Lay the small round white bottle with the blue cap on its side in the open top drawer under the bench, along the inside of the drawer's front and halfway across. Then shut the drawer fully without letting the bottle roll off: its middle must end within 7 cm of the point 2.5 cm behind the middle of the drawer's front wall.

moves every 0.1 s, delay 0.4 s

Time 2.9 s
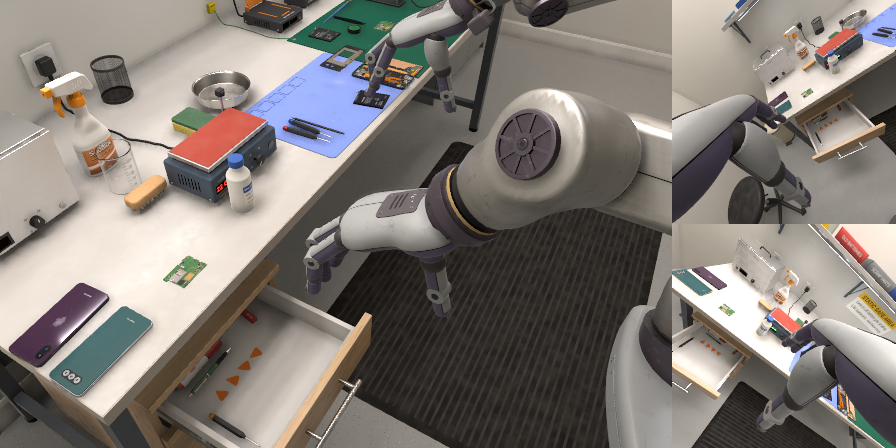C544 R532608434500600500411500545106t516488636i528615637m505616638r482616634 L515608340500600500589500455106t517512636i528385637m506384638r482384634

hold
R498501500500499500500t500505501i500495501m500495500r500495500
R496504499501497500500
R491508496502492500500i499495500m500495500r500495500
R485512493503488500500t500504501i500499500m500499500r500497500
R480517492504485501500t500511502i500496501m500498500
R478519491504483502500t500503500i500498500m500499500
R477520491505482502500t500506501i500495501m500497500
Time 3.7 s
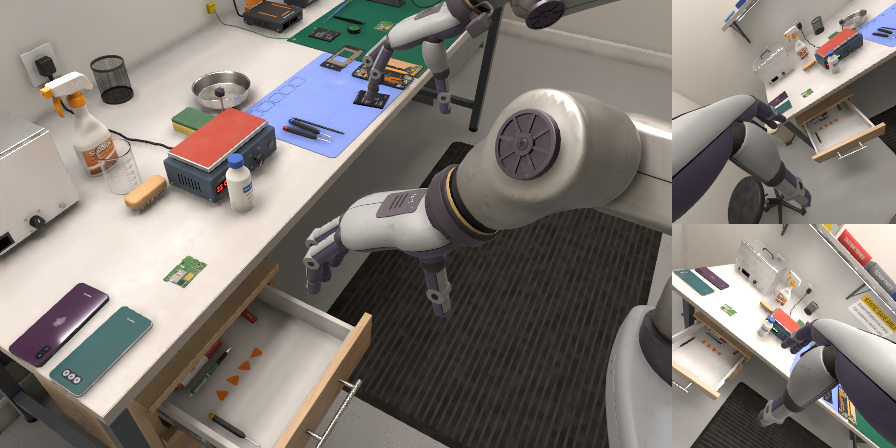C544 R531609433500600501409500542102t517492637i528610638m505612638r483611634 L515608340500600500589500455106t517512636i528385637m506384638r482384634

R477519492505482503500t500508501i500494501m500496500
R477519493506482504500t500495499i500502499m500499500
R477520493506483504500
R477521493506483505500
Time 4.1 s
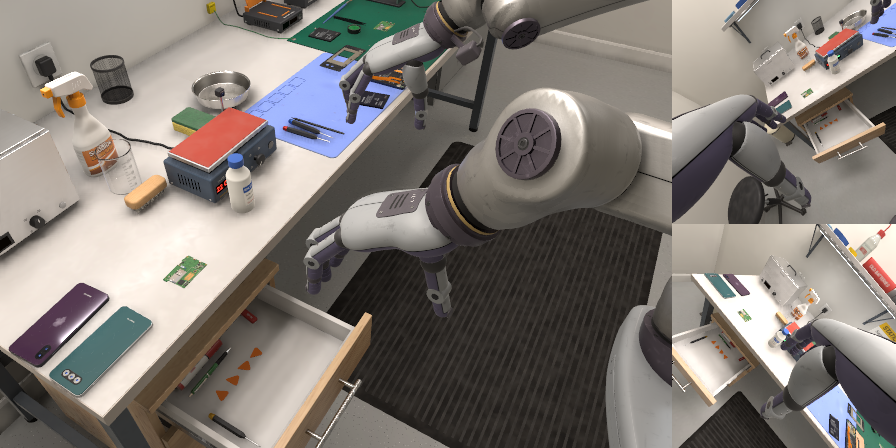C544 R522616430498600506402497519093t517499638i528607639m505610638r483609634 L515608340500600500589500455106t517512636i528385637m505384638r482384634

R476520495507483506500i500502500m500501500
R476521496508484507500
R477522496509485507500
R477521497510486508500
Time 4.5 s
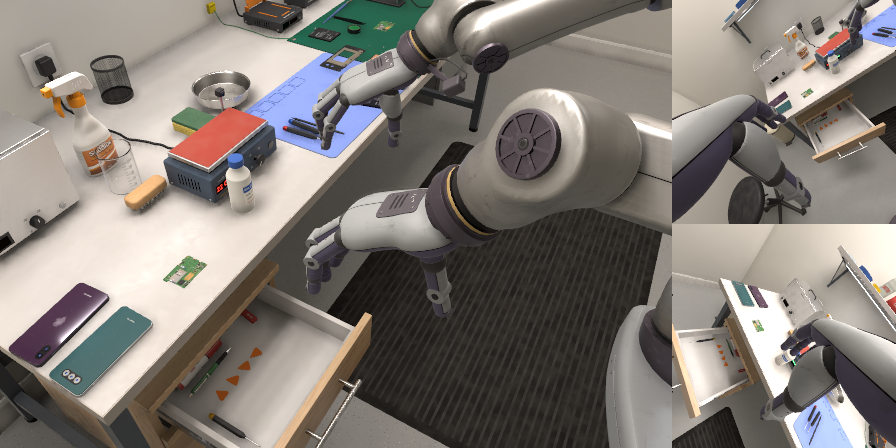C544 R512624428492599513400492496093t517498638i528606638m506608638r483609634 L515608340500600500589500455106t517512636i528385637m505384638r482384634

R477521498510486508500
R477521500510487508500
R478521501511488509500
R479521503512489510500
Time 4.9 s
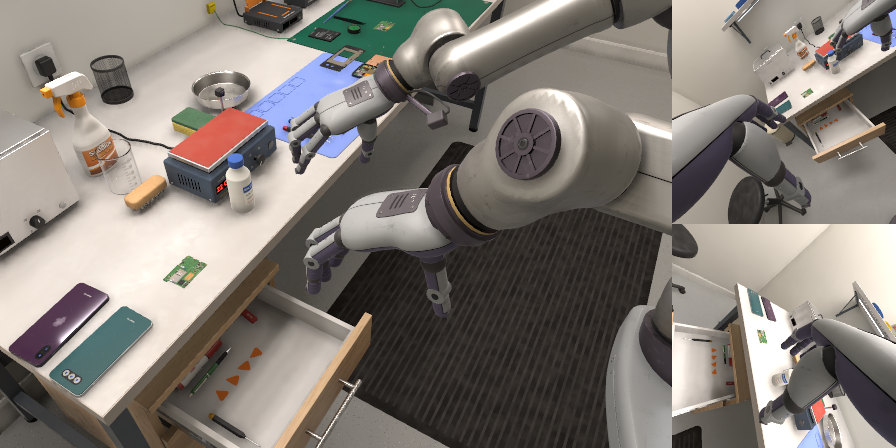C544 R500634426477595523407485468098t516494637i528609638m506609638r483609634 L515608340500600500589500455106t517512636i528385637m506384638r482384634

R480521504513490510500
R481521505514491510500
R482520506515492510500
R483520508515493510500
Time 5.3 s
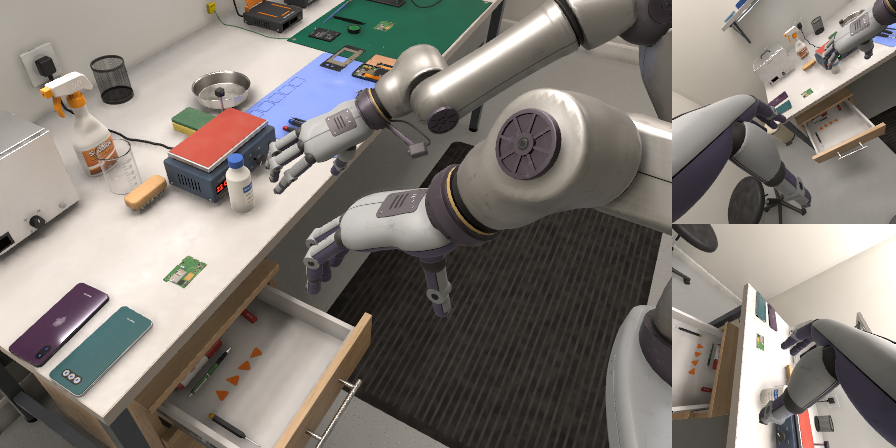C544 R490643427460586531417481448098t517494637i528609638m506609638r483609634 L515608340500600500589500455106t517512636i528385637m505384638r482384634

R485520509516495509500
R487520510516496509500
R489518511517497509500
R491518513516498508500
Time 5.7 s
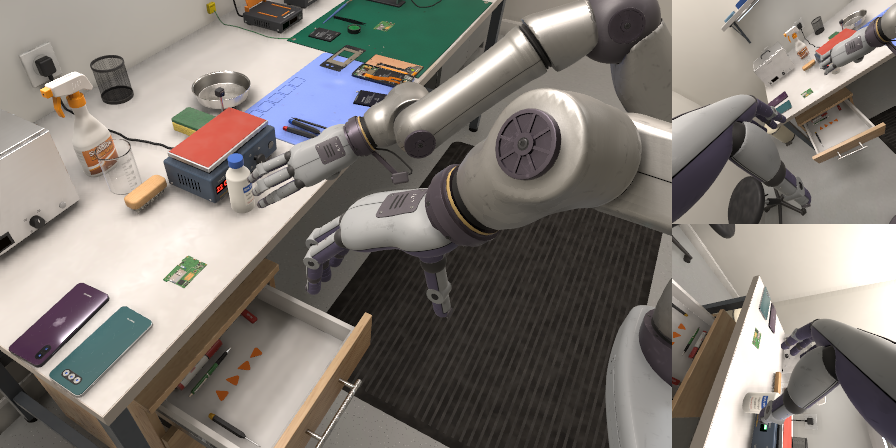C544 R481651430444571542427483434098t517494637i528609638m506609638r483609634 L515608340500600500589500455106t517512636i528385637m505384638r482384634

R493516511516498507500
R496513509513499505500
R498509506509500503500
R498504504
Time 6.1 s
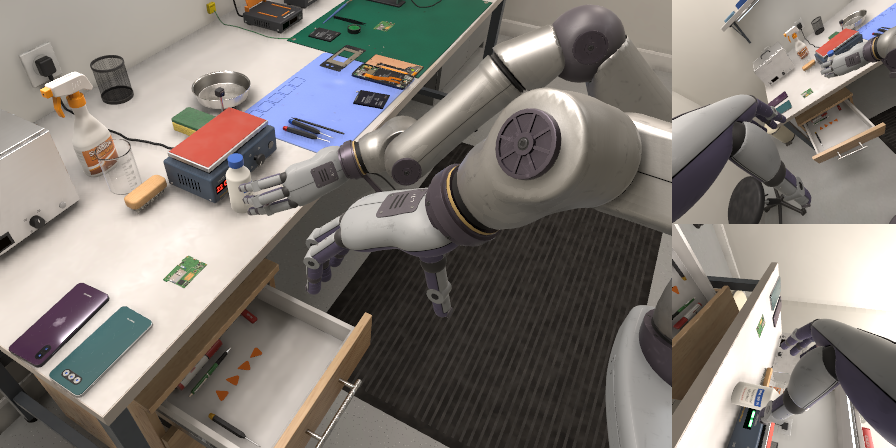C544 R475659435434552554433491427098t517494637i528609638m505609638r483609634 L515608340500600500589500455106t517512636i528385637m505384638r482384634

hold
hold
R500500500t500501500
R497502503t500505500i500496500m500495500r500495500
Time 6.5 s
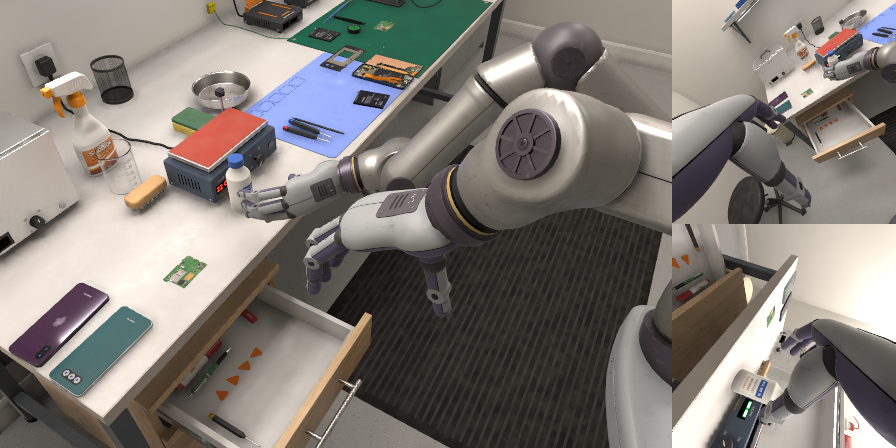C544 R474663439431538561434500425098t517494637i528609638m506609638r483609634 L515608340500600500589500455106t517512636i528385637m505384638r482384634

R492505508
R485509514t500505500i500496500m500495500
R479513519t500505500i500496500m500495500r500495500
R477514522t500505500i500496500m500495500r500495500
R478513520t500505500i500496500m500495500r500495500
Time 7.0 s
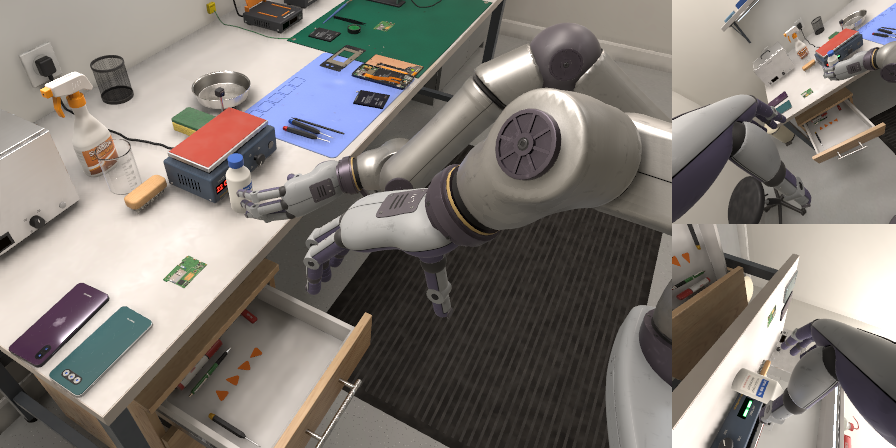C544 R473663440431538561434500425095t517496637i528608638m506608638r483608634 L515608340500600500589500455106t517512636i528385637m505384638r482384634

R482510517t500505500i500496500m500495500r500495500
R486507512t500504500i500496500m500495500r500495500
R491505508t500504500i500496500m500495500r500495500
R494504505t500504500i500496500m500495500r500495500
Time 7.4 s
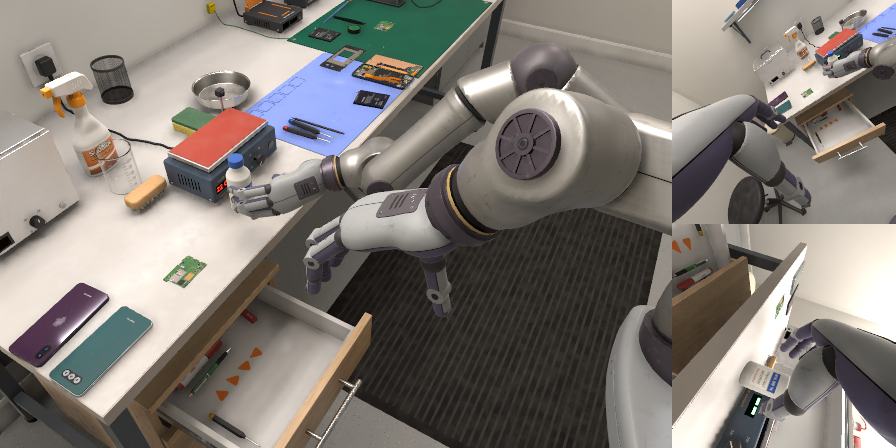C544 R466668447431538561434500425084t517502637i527603638m506602638r484603634 L515608340500600500589500455106t517512636i528385637m505384638r482384634

R497501502501500501500t500504500i500496500m500495500r500495500
Rt500504500i500496500m500495500r500495500
R500500499500500500500t500504500i500496500m500495500r500495500
R500500500t500504500i500496500m500495500r500495500
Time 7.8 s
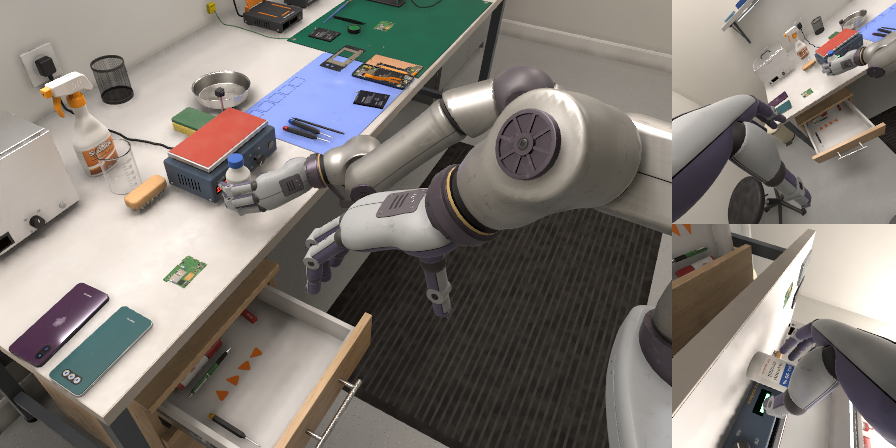C544 R459671453431538561434500425073t517507637i527598638m505596638r484597634 L515608340500600500589500455106t517512636i528385637m505384638r482384634

Rt500504500i500496500m500495500r500495500
Rt500504500i500496500m500495500r500495500
Rt500504500i500495500m500495500r500495500
Rt500504500i500495500m500495500r500495500
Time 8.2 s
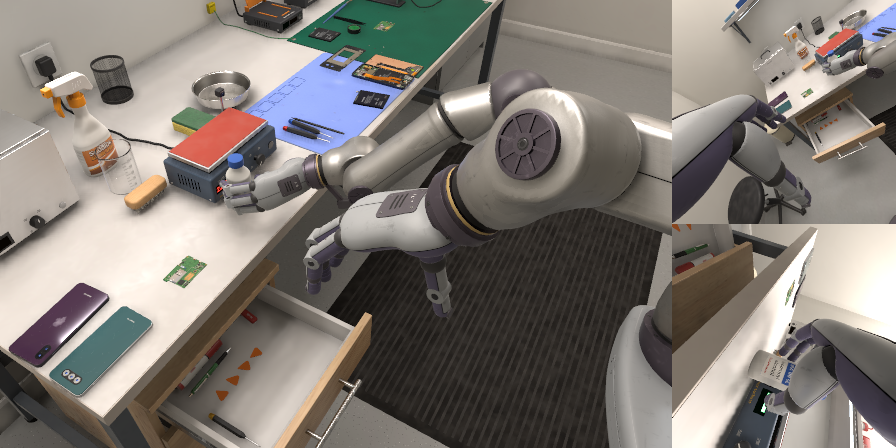C544 R458672454431537561434500425062t517512637i526593638m505589638r485590634 L515608340500600500589500455106t517512636i528385637m506384638r482384634

Rt500504500i499495500m500495500r500495500
Rt500504500i499494500m500494500r500495500
Rt500499500i499494500m500499500r500495500
Ri499494500r500499500
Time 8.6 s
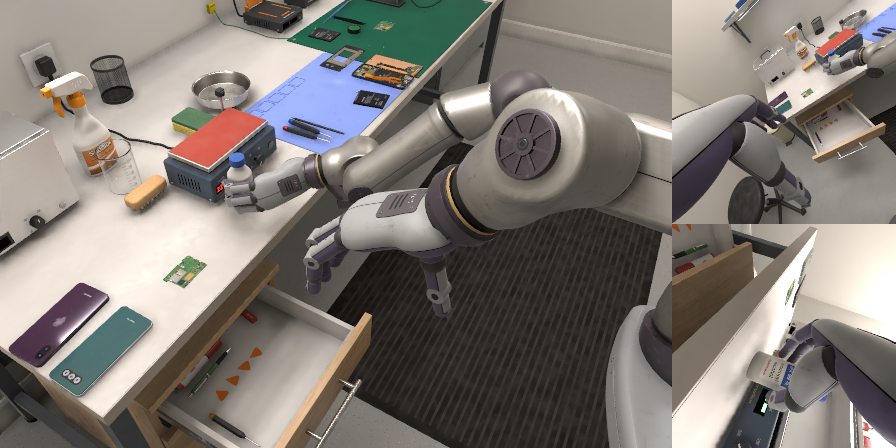C544 R458672454431538561434500425054t517516637i526588638m506584638r485585634 L515608340500600500589500455106t517512636i528385637m506384638r482384634

Ri499494500r500501500
Rt500501500i499494500
Rt500508499i500496499m500497499r500498499
Rt501522496i499490497m500493498r500497499
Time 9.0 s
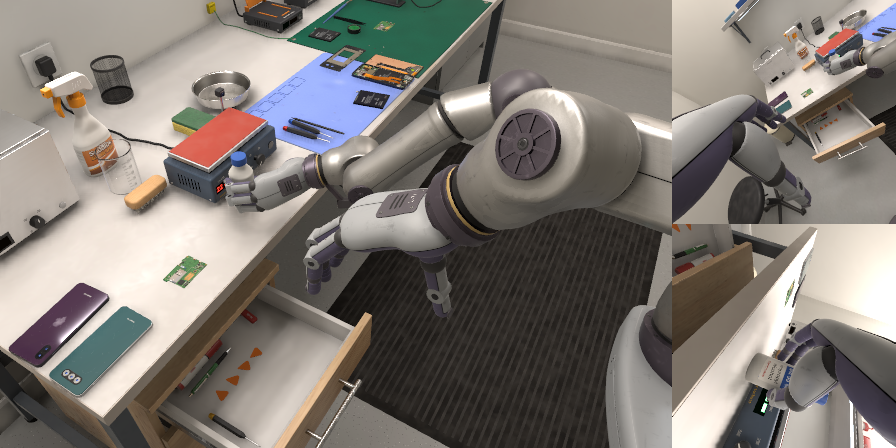C544 R458672454431538561434500425045t517518637i525581638m505579639r486579634 L515608340500600500589500455106t517512636i528385637m506384638r482384634

R500499500t502534492i499484495m500490497r500495499
R500495500t503536490i498481494m500490497
R501489499t503536490i498479494m500488497r500495499
R505481496m500488496
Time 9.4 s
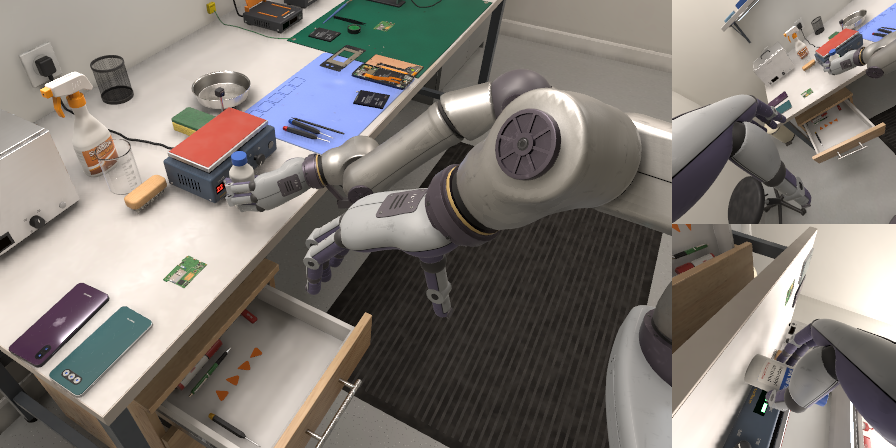C544 R458672454431538561434500425045t517516637i525576639m505579638r486579634 L515608340500600500589500455106t517512636i528385637m506384638r482384634

R511477491499501500500
R522480482495503499500m500489496r500495499
R531489473491506498500
R530495471487509497500
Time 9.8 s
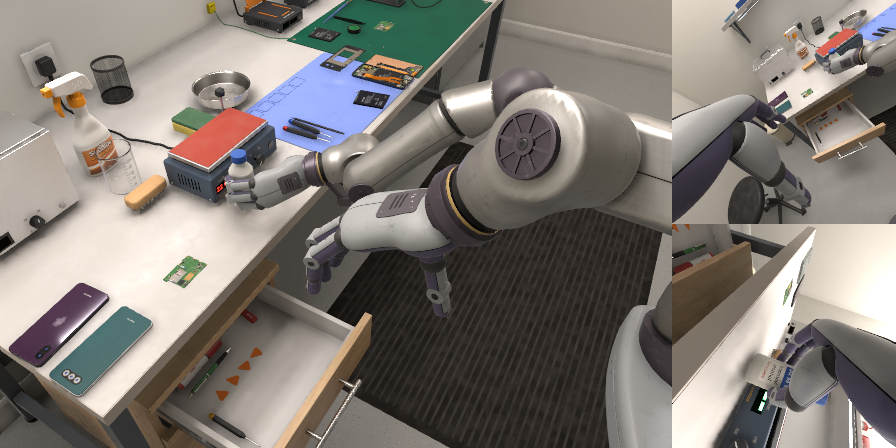C544 R458671454431538561434500425040t517520637i525576638m505578638r486578634 L515608340500600500589500455106t517512636i528385637m506384638r482384634

R524498473485510497500
R520501474484511496500
R518502474484511496500
R516503472485510496500
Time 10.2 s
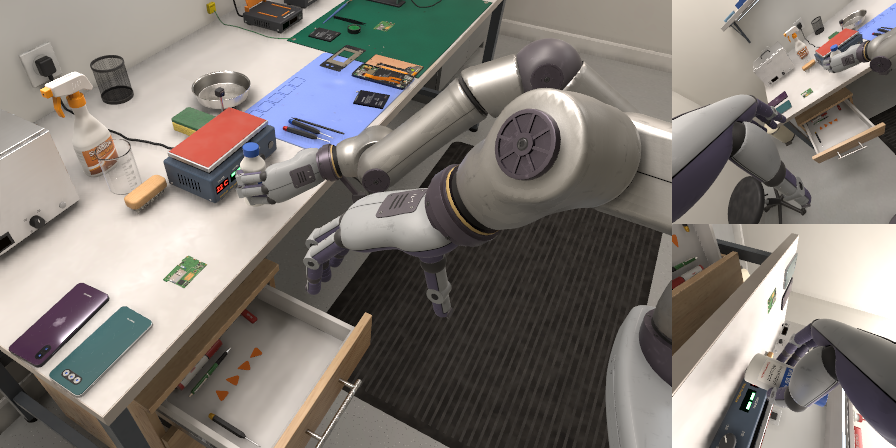C544 R467663446434543562430495428040t517520637i525576638m506577638r486577634 L515608340500600500589500455106t517512636i528385637m505384638r482384634

R515503472485510497500
R513506472484510497500
R512508473484511497500
R510511474484511496500
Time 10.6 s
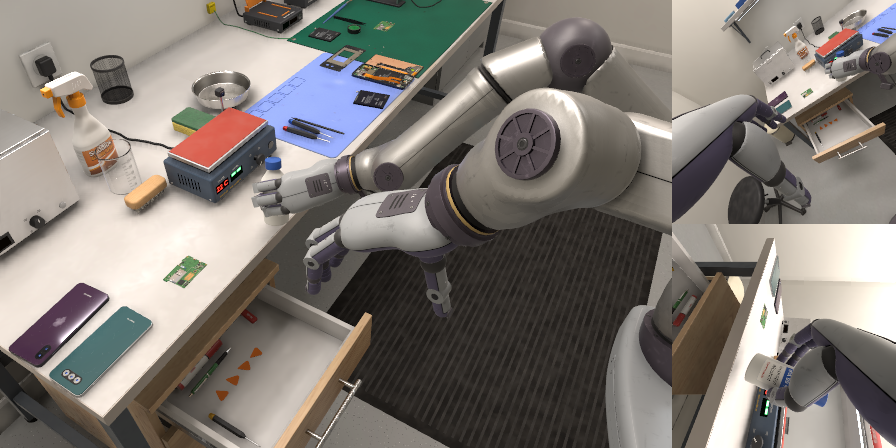C544 R477663434445559559420483443040t518520637i525576638m505577638r486577634 L515608340500600500589500455106t517512636i528385637m505384638r482384634

R507515475485510496500
R503518477485510497500t501536490
R501521478484510497500
R499524481484510497500
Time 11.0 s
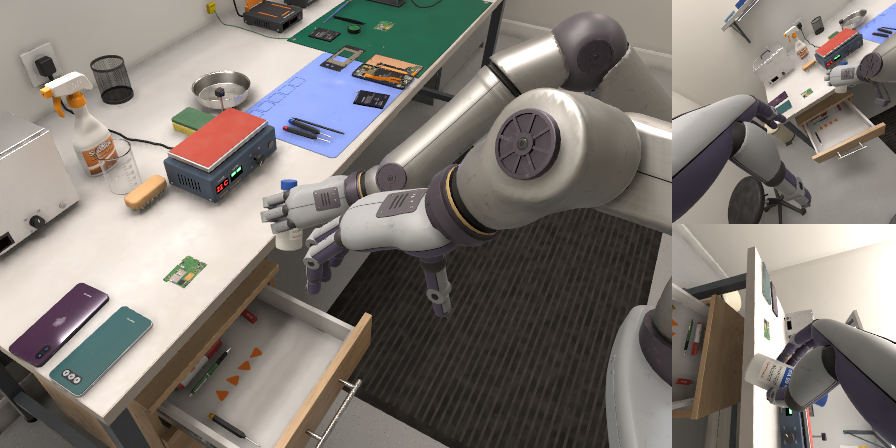C544 R482666423455572552412476458040t518520637i525576638m506577638r486577634 L515608340500600500589500455106t517512636i528385637m505384638r482384634

R497525482484510497500
R495526484485510496500
R494527486485510496500
R493528487484510497500
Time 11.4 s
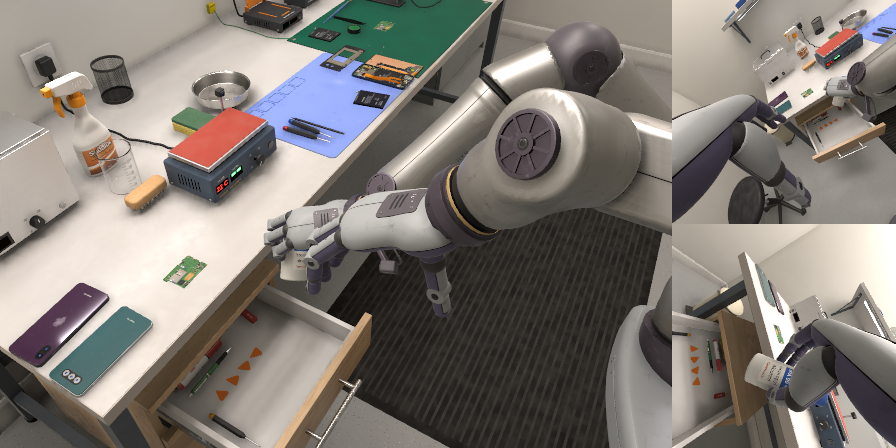C544 R485675411467586538406472482040t517520637i525576638m505577638r486577634 L515608340500600500589500455106t517512636i528385637m506384638r482384634

R492527488484510497500
R492528489484511497500
R492528490485511497500
R493529491485510497500
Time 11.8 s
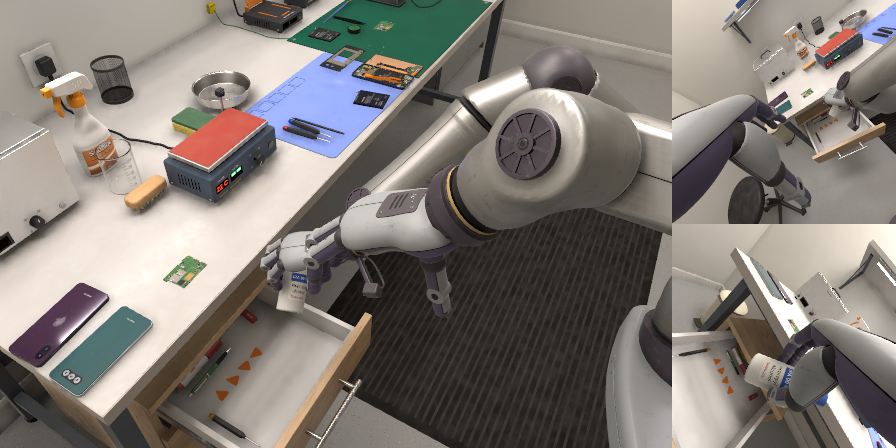C544 R483687403476595521403475503040t517520637i525576638m505577638r486577634 L515608340500600500589500455106t517512636i528385637m506384638r482384634

R493530492485510498500
R493530493485510498500
R494532494484510497500
R495534495484510497500
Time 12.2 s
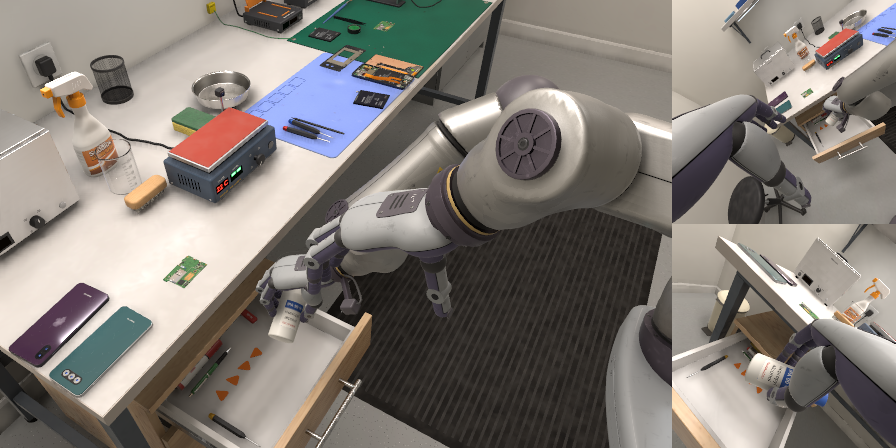C544 R480699397482598502405482524040t517520637i525576638m505577638r486577634 L515608340500600500589500455106t517512636i528385637m505384638r482384634

R495538495485510497500
R496543495489508498500
R497543497493504499500
R498533498496502500500
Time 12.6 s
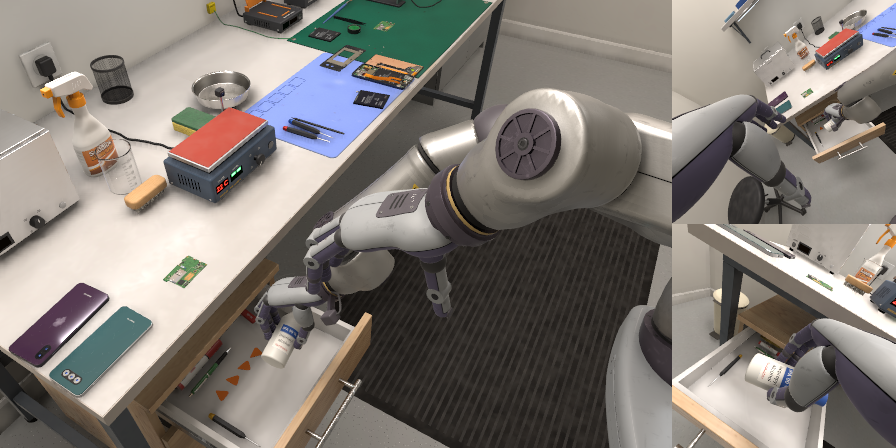C544 R477713393484597481409493541040t517520637i525576638m506577638r486577634 L515608340500600500589500455106t517512636i528385637m506384638r482384634

R498520500
R498508499
R500503501
hold
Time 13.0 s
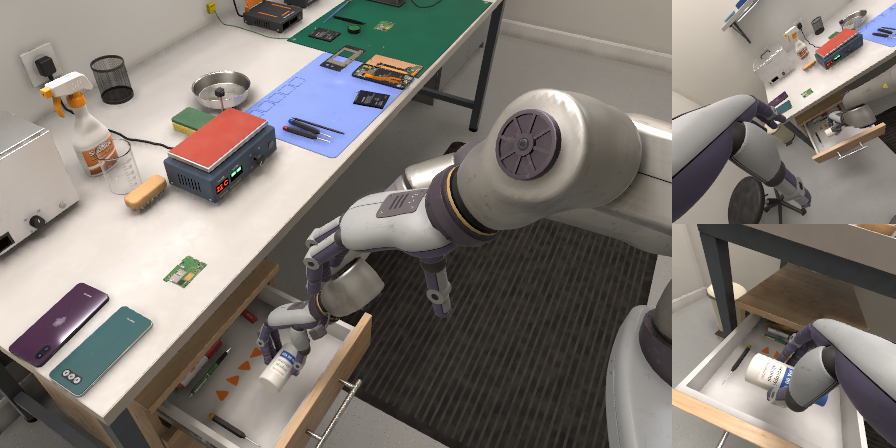C544 R476730390484593467414504551040t517520637i525576638m506577638r486577634 L515608340500600500589500455106t517512636i528385637m505384638r482384634

hold
R499503500
R499508500
R500516500
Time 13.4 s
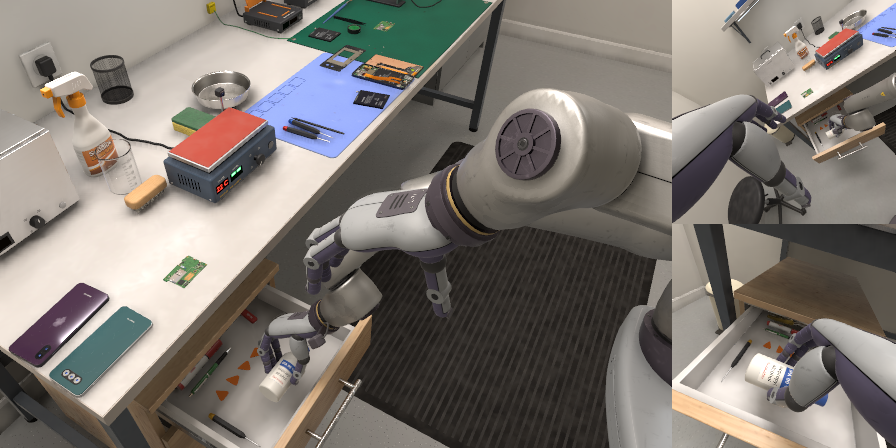C544 R475736390483592466415504552040t517520637i525576638m506577638r486577634 L515608340500600500589500455106t517512636i528385637m505384638r482384634

R500521500
R500526500
R499527501
R499524501
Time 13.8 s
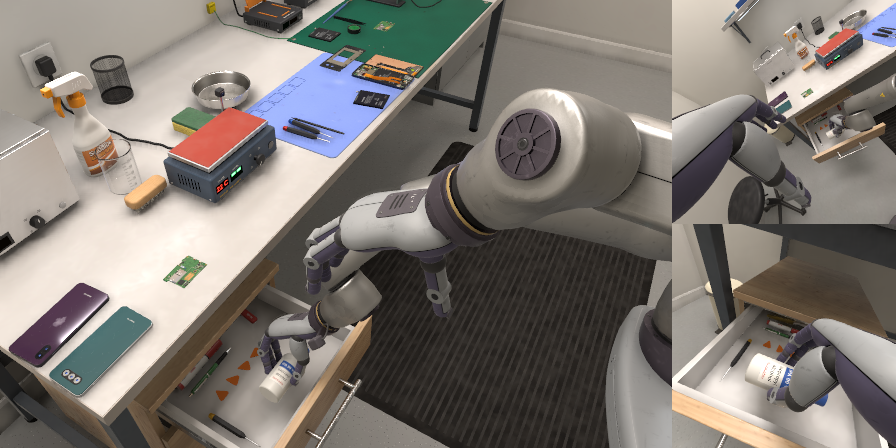C544 R475738391483592466415504552040t517520637i525576638m506577638r486577634 L515608340500600500589500455106t517512636i528385637m506384638r482384634

R499517501
R499511500
R499508500
R499505500
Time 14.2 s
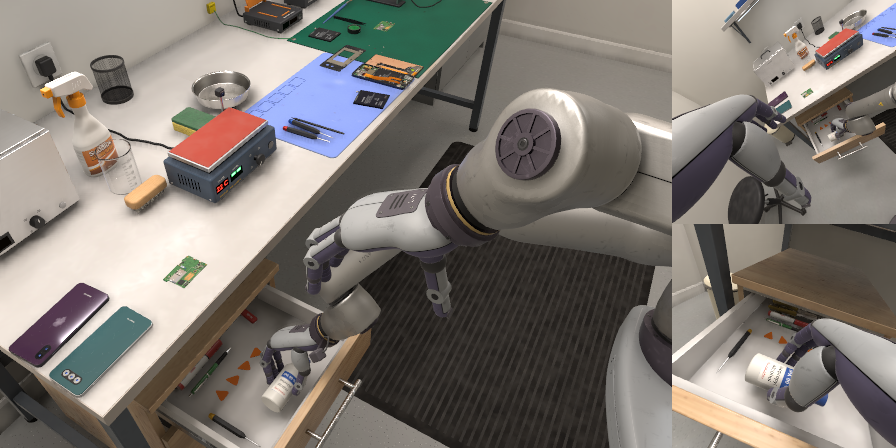C544 R475748390484592466415504552040t517520637i525576638m506577638r486577634 L515608340500600500589500455106t517512636i528385637m506384638r482384634

R501505500
hold
hold
R501506500t500528493i499485496m500492498r500497499
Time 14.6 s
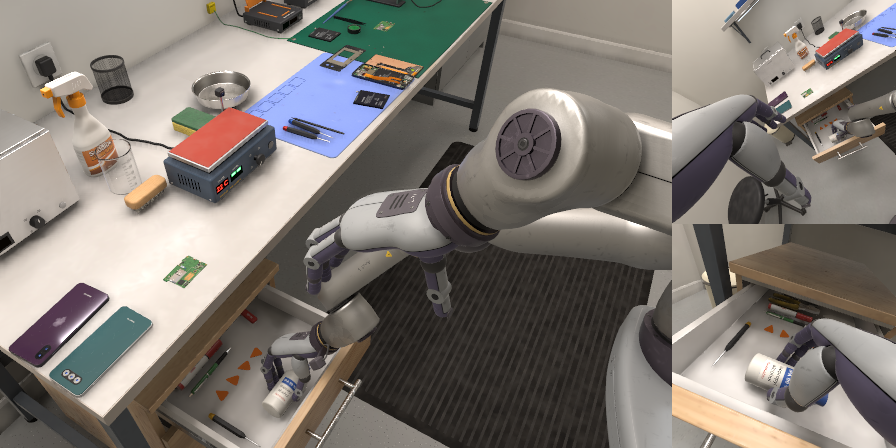C544 R475754391483592466415504552040t517519637i525576638m505577638r486577634 L515608340500600500589500455106t517512636i528385637m505384638r482384634

Rt500510499i500495499m500497499r500499500
Rt500499500i500501500m500501500r500501500
Rt500499500i500502500m500502500r500502500
Rt500499500i500502500m500503500r500503500
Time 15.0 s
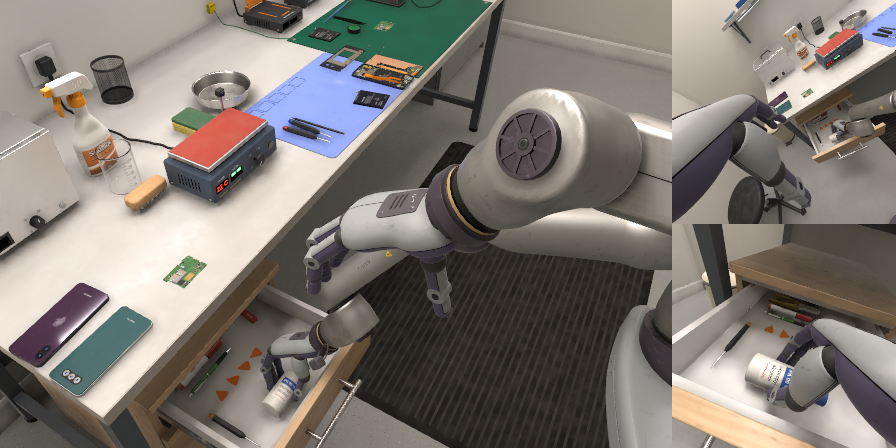C544 R475754391483592466415504552040t517519637i525575638m506576637r486577634 L515608340500600500589500455106t517512636i528385637m506384638r482384634

R500502500t500499500i500502500m500503500r500503500
Rt500497500i501507500m500506500r499506500
Rt499493499i501513499m500510500r499511500
Rt499496499i501510499
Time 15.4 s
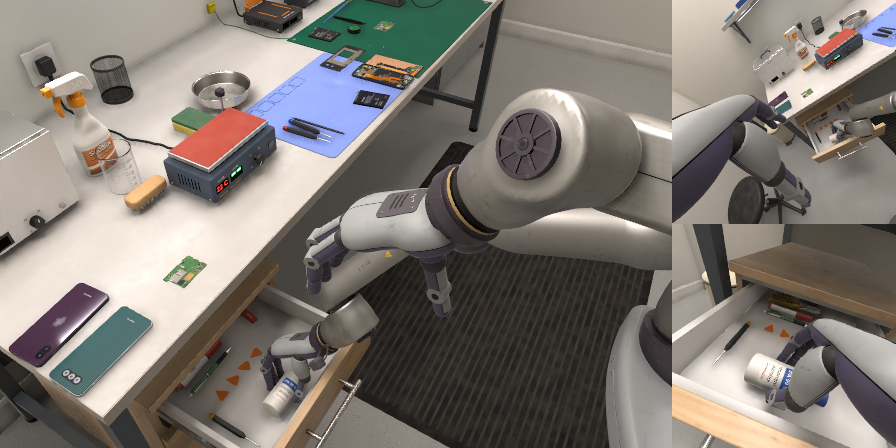C544 R475755391483592466415504552045t517516637i525577638m505578638r486577634 L515608340500600500589500455106t517512636i528385637m506384638r482384634

Rt499499500i500505500
R500499500t500502500m500502500
R500495500
R500490500
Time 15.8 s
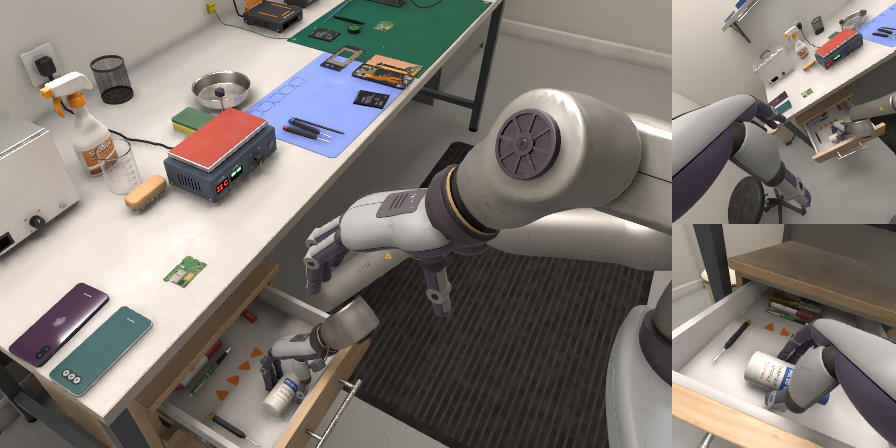C544 R475755391483592466415504552055t517513637i525585638m506584638r485584634 L515608340500600500589500455106t517512636i528385637m506384638r482384634

R500482500t500501500
R500473499
R501462499
R503458499
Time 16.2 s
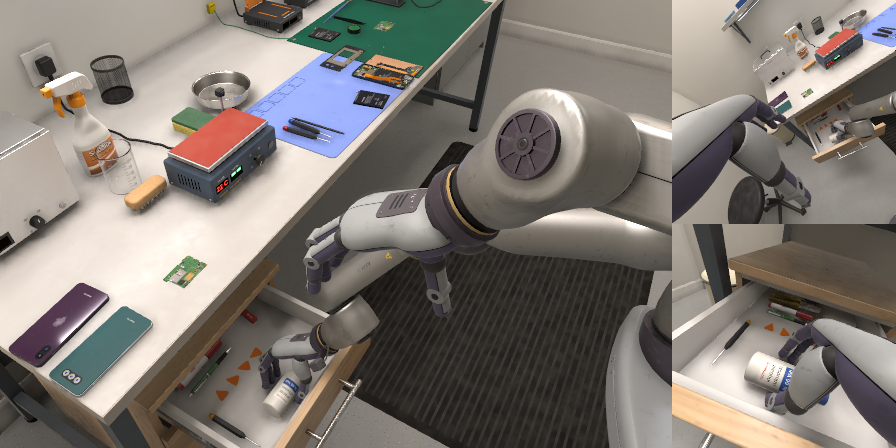C544 R475755391483592466415504552061t517512637i526590638m505589638r485590634 L515608340500600500589500455106t517512636i528385637m506384638r482384634

R508467497501499500500
R513479494501499501500
R514484493501500501500
R514484493501500502500
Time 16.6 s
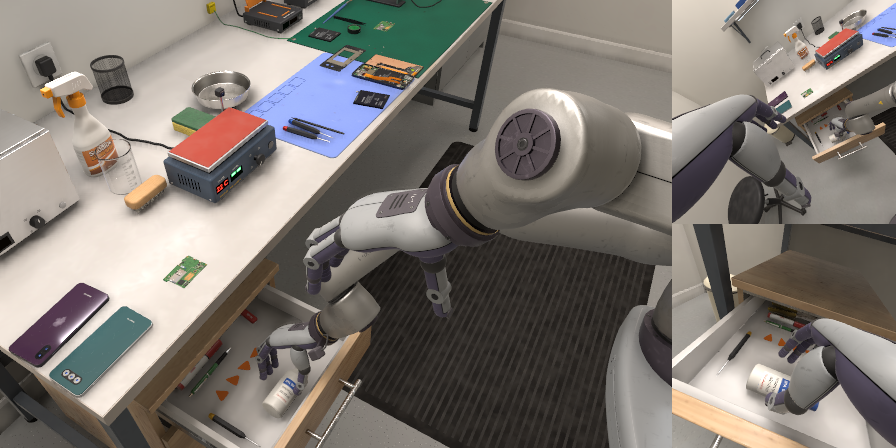C544 R475743391483592466415504552060t517513637i526590638m506590638r485590634 L515608340500600500589500455106t517512636i528385637m505384638r482384634

R518490492502500503500
R522495488503500505500
R524499487504500507500
R525500486503500508500
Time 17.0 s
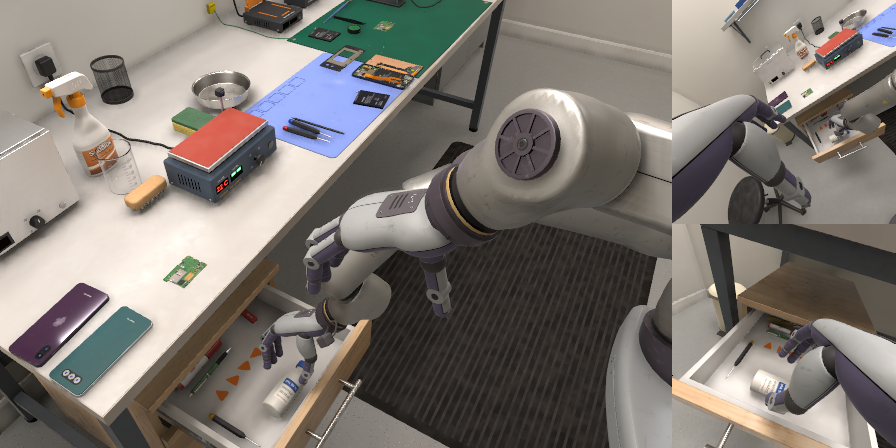C544 R479731389482593467414502552060t517513637i526590638m506590638r485590634 L515608340500600500589500455106t517512636i528385637m505384638r482384634

R533501482504500510500
R541502478505500512500
R546504476506500513500
R546508477506500514500
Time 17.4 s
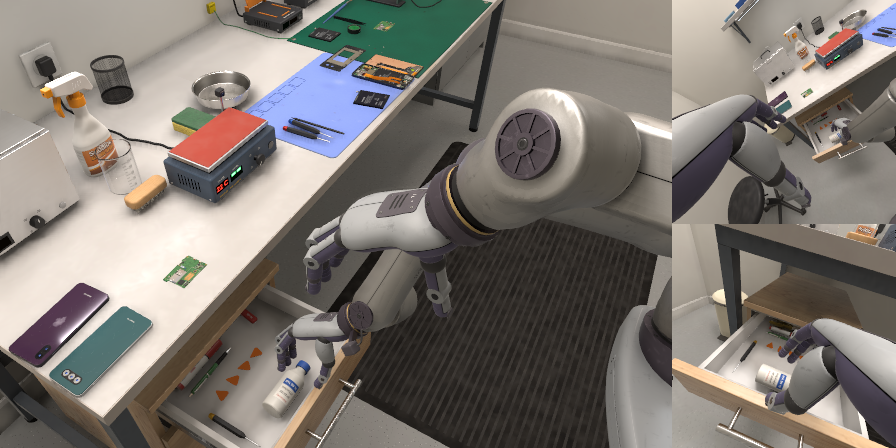C544 R487728384475592470414494551060t517513637i526590638m506590638r485590634 L515608340500600500589500455106t517512636i528385637m506384638r482384634

R534521483505500513500
R520537490505500511500
R507542497503500506500
R500537501
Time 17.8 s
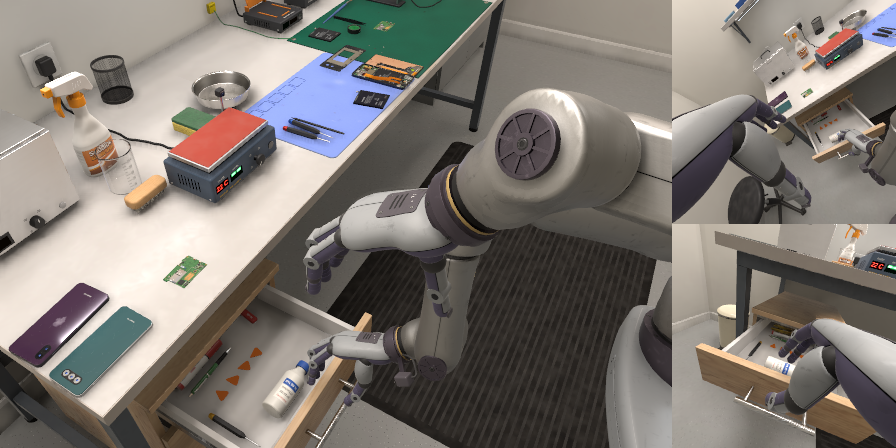C544 R503728375460589477417475550060t517513637i526590638m505590638r485590634 L515608340500600500589500455106t517512636i528385637m506384638r482384634

R497526503
R498516502
R499507501
hold
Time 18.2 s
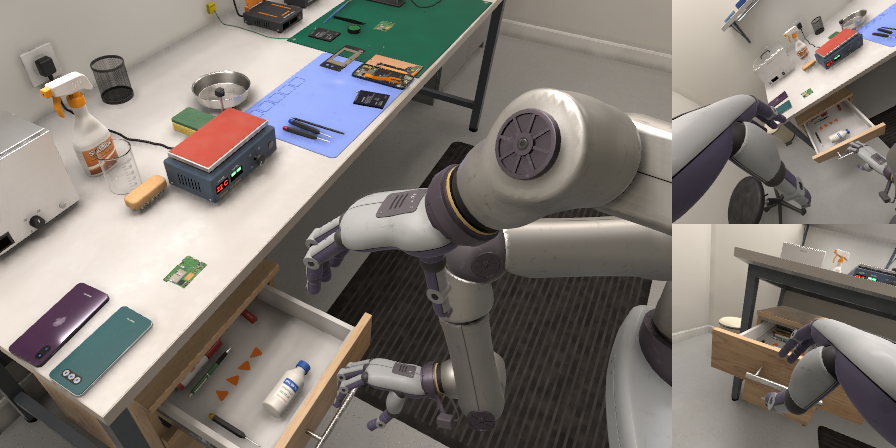C544 R512740370447583483422460548060t517513637i526589638m506590638r485590634 L515608340500600500589500455106t517512636i528385637m506384638r482384634

hold
hold
R498502502
R495503503
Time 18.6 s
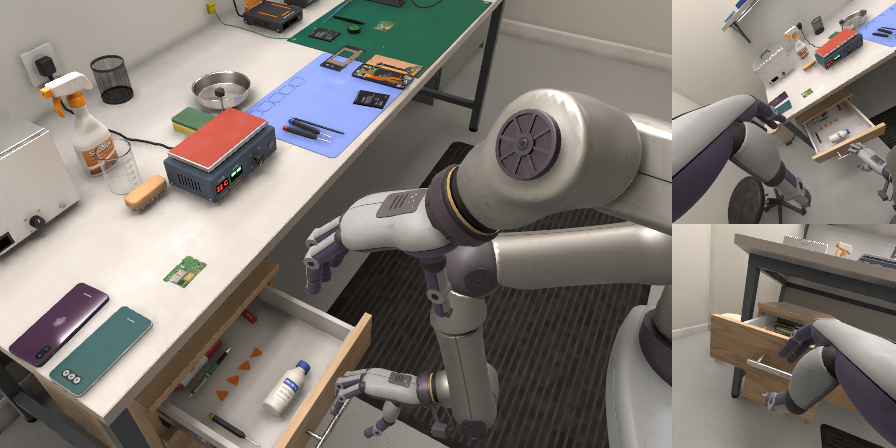C544 R511748371447583482422460547060t517513637i526589638m505590638r485590634 L515608340500600500589500455106t517512636i528385637m505384638r482384634

R493503504
R493502504
R495502503
R496501502
R497500501
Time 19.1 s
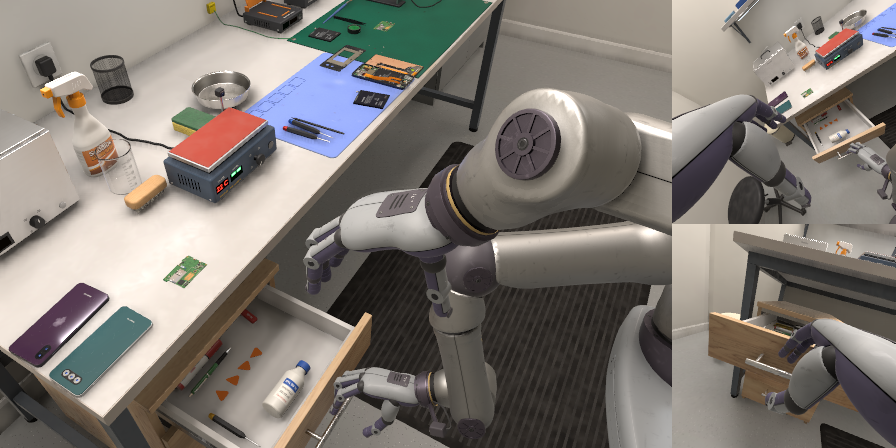C544 R510749371447583483422460548060t517513637i526589638m506590638r485590634 L515608340500600500589500455106t517512636i528385637m505384638r482384634

R497499501
R497500502
R497500502
R497500502
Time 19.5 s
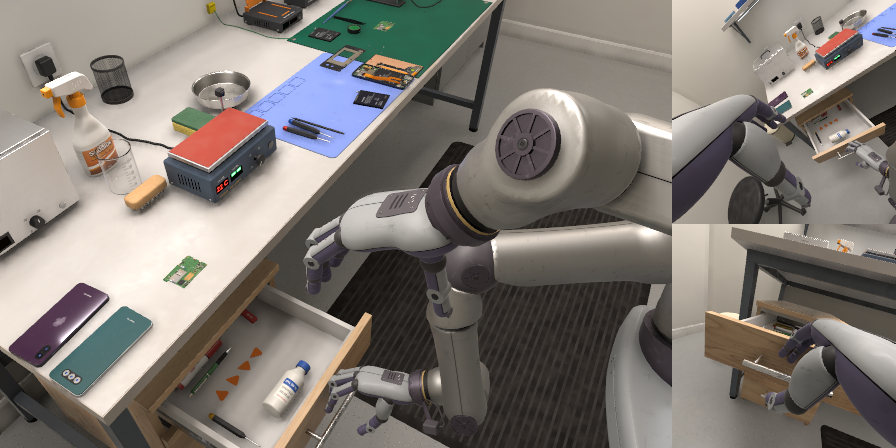C544 R508750373447583483422460547060t517513637i526589638m506590638r485590634 L515608340500600500589500455106t517512636i528385637m506384638r482384634

R497500502
R496500502
R495500503
R494500504
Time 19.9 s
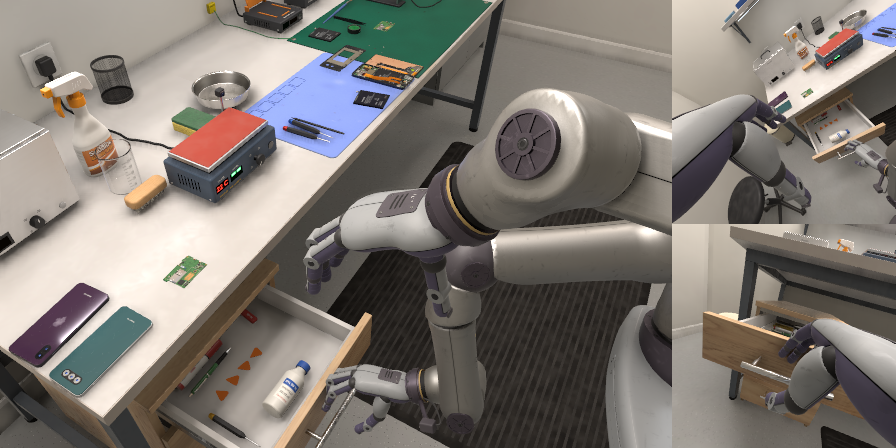C544 R506750374447583483422460548060t517513637i526589638m506590638r485590634 L515608340500600500589500455106t517512636i528385637m506384638r482384634

R493500504500500500500m500502501
R493500504
R493500504m500503501
R493500504
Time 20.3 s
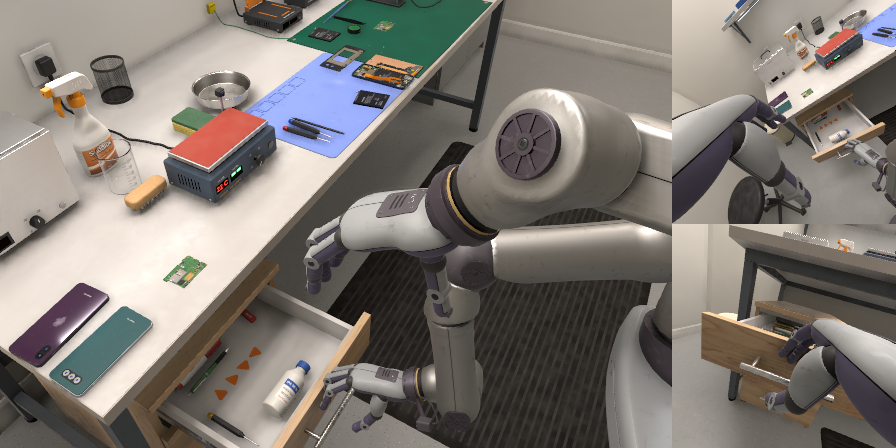C544 R505749374447583483422460548059t517513637i526589638m506588637r485590634 L515608340500600500589500455106t517512636i528385637m506384638r482384634

R493500504
R493500504m500502500
R492500504
R492500504
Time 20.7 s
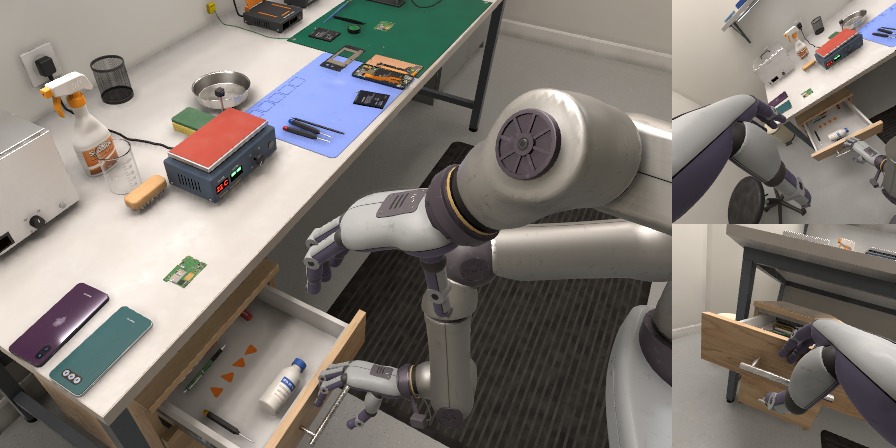C544 R502750376447583483422459547060t517513637i526589638m505589638r485590634 L515608340500600500589500455106t517512636i528385637m506384638r482384634

R493500504m500503500
R493500504
R493500504
R493500504
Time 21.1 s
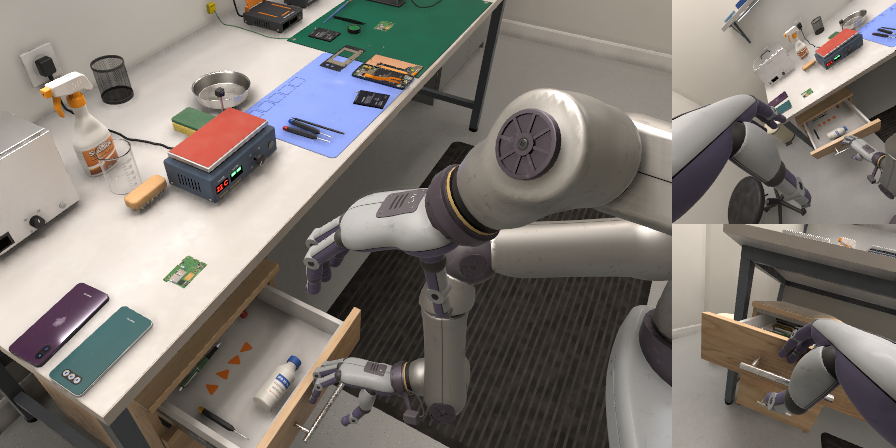C544 R499750378447583483422459547060t517513637i526589638m505589638r485590634 L515608340500600500589500455106t517512636i528385637m506384638r482384634

R493500504m500502499
R493500504
R493499504
R493499504
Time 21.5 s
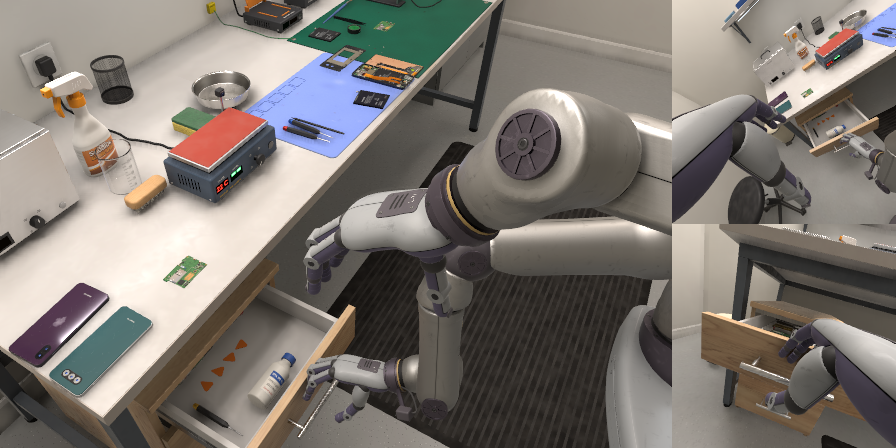C544 R496750379447583483422459548060t517513637i526589638m505590638r485590634 L515608340500600500589500455106t517512636i528385637m506384638r482384634

R493500504m500503501
R493500504
R493500504m500503501
R493500504
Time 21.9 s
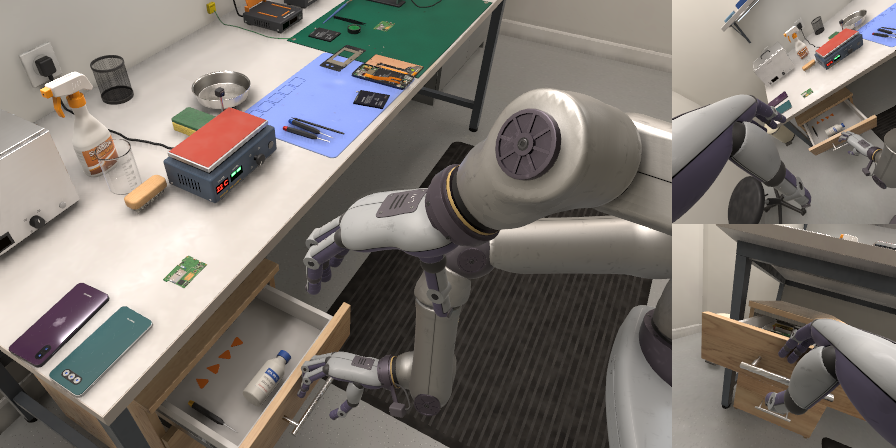C544 R494750381447583483422460548060t517513637i526589638m506589637r485590634 L515608340500600500589500455106t517512636i528385637m505384638r482384634

R493500504
R493500504
R493500504
R493500504
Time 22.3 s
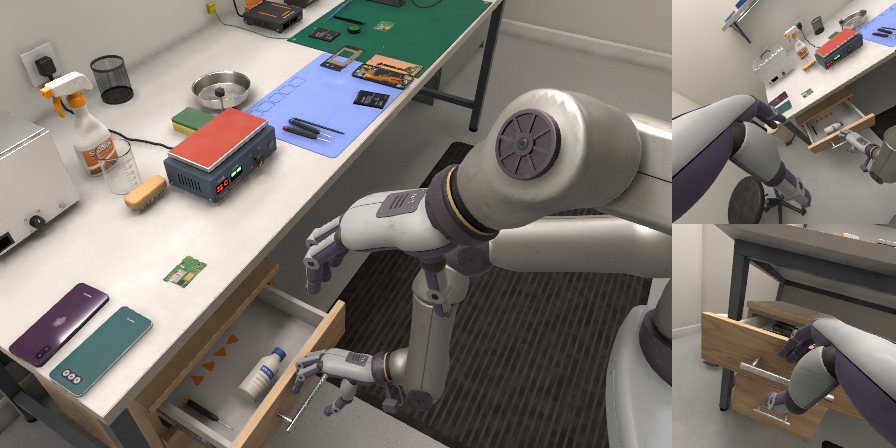C544 R491749383447583483422459547060t517513637i526589638m506590638r485590634 L515608340500600500589500455106t517512636i528385637m506384638r482384634

R493500504
R493500504
R493500504
R493500504
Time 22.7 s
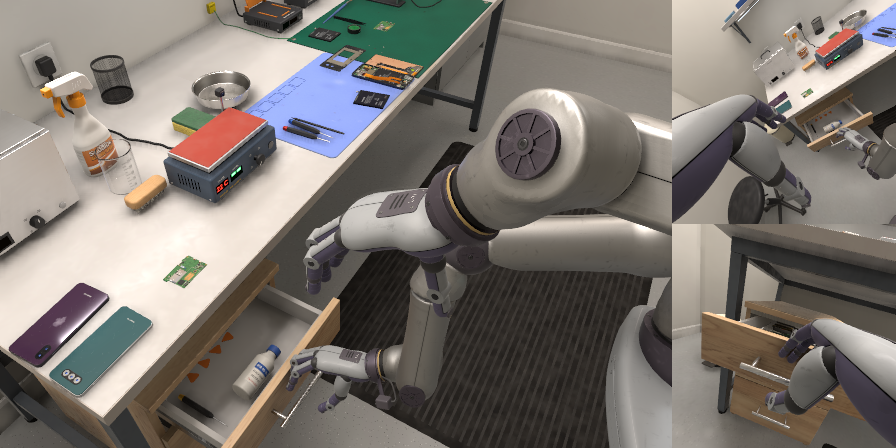C544 R488749385447583483422459548060t517513637i526589638m506590638r485590634 L515608340500600500589500455106t517512636i528385637m506384638r482384634

R493500504
R493500504m500502501
R493500504
R493500503
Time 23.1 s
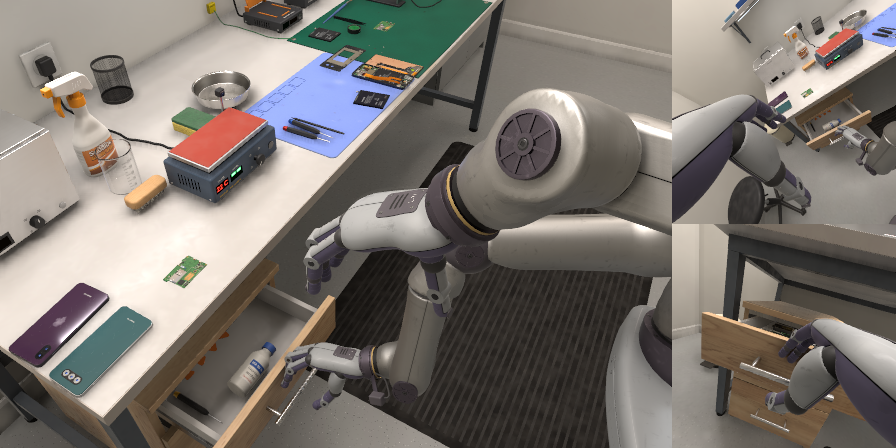C544 R485749386447583483422459548060t517513637i526589638m505590638r485590634 L515608340500600500589500455106t517512636i528385637m506384638r482384634

R494500503
R493500504m500501500
R493501504
R493501504
